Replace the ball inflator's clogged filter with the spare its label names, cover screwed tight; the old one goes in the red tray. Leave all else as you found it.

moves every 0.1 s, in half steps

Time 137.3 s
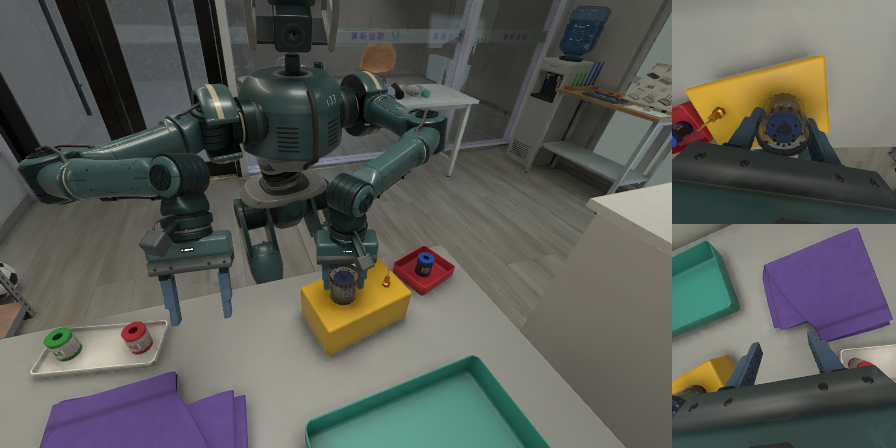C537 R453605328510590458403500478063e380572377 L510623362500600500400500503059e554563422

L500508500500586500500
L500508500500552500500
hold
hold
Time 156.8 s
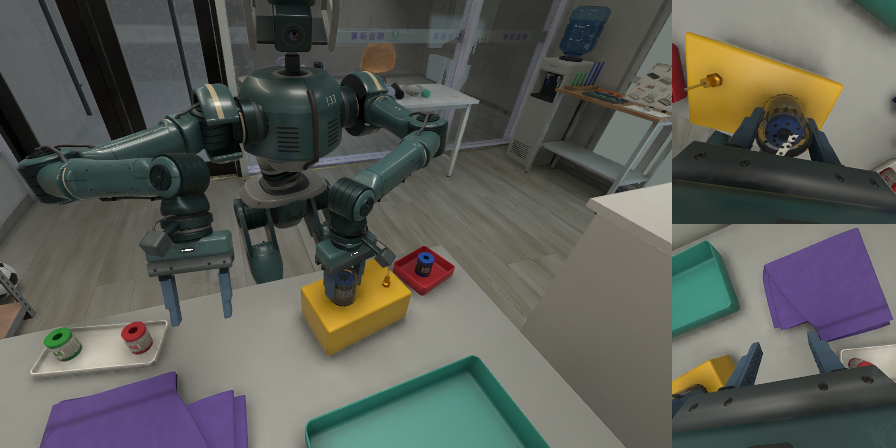C537 R453605328510590458403500478063e380572377 L510625362499600500416499446058e555565422

L500500500500528496500
L500500500500526496500
L500500500500520496500
L500500500500514496500
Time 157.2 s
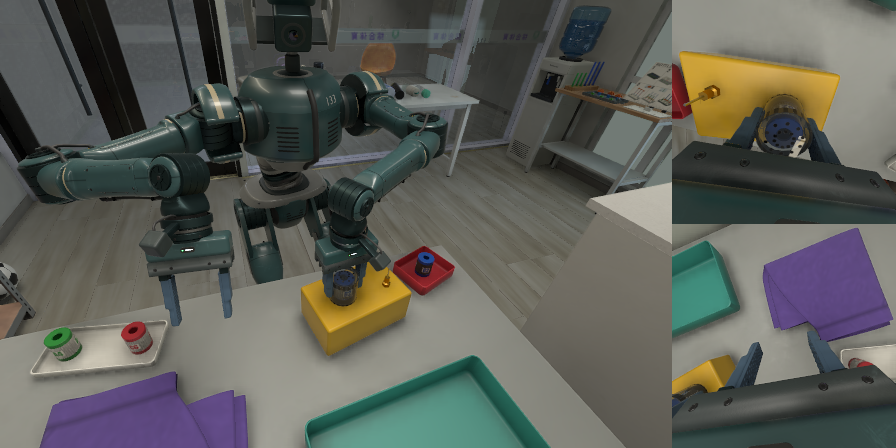C537 R453605328510590458403500478063e380572377 L510625362499600500409499459058e555565422

L500500500500510496500
L500500500500510496500
L500500500500512496500
L500500500500500500500
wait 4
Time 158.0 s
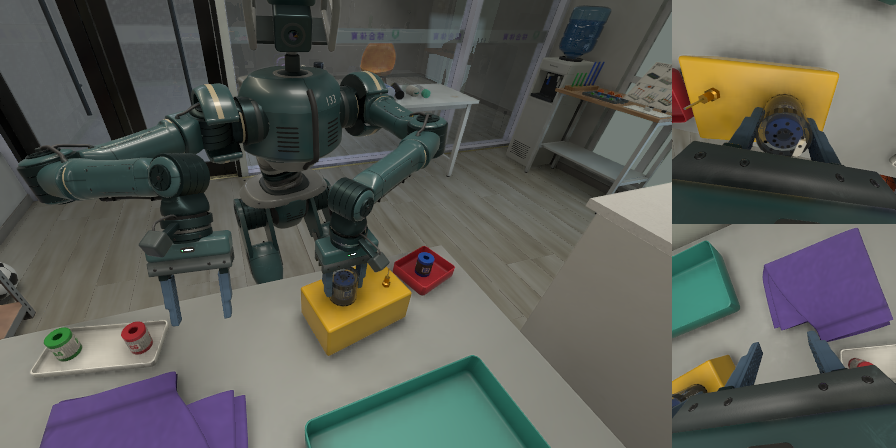C537 R453605328510590458403500478063e380572377 L510625362499600500408499462058e555565422

L500500500500500500527
hold
hold
hold
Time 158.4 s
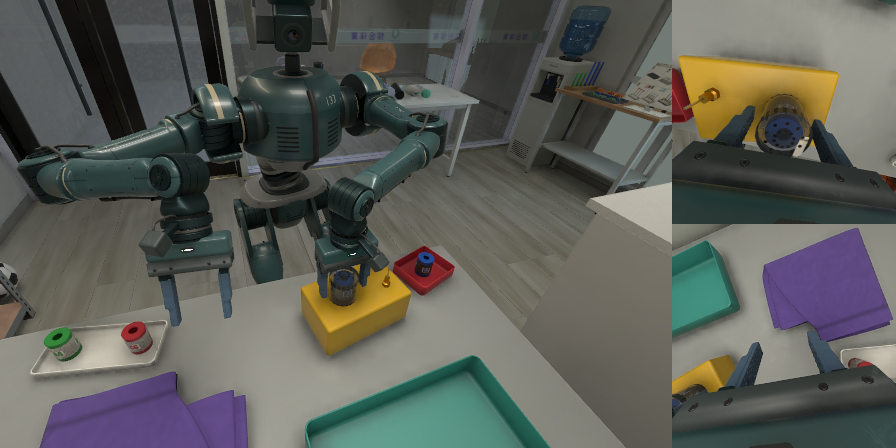C537 R453605328510590458403500478063e380572377 L510625362499600500408499462083e555565422

hold
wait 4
L500488500
L500468500
L500442500496500500500
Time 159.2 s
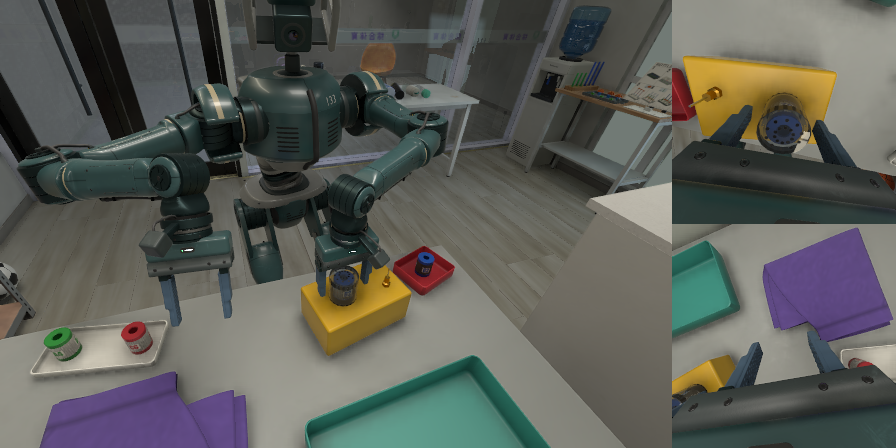C537 R453605328510590458403500478063e380572377 L510622362499600500408499462085e555563423

L500420504492500501500
L503414523486500502500
L507430555477500503500
L512456578473500505500
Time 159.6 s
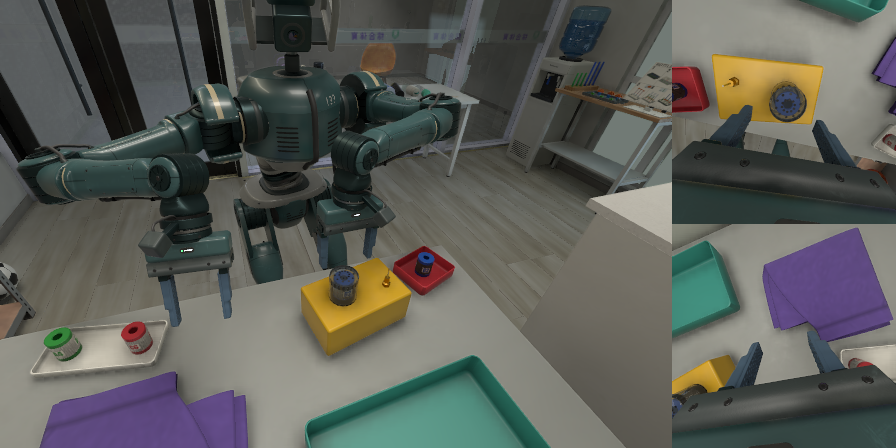C537 R453605328510590458403500478063e380572377 L510606367498599489408494462085e563554428

L513476588473500505500
L510490578477500503500
L507494559484500502500
L504498535490500503500
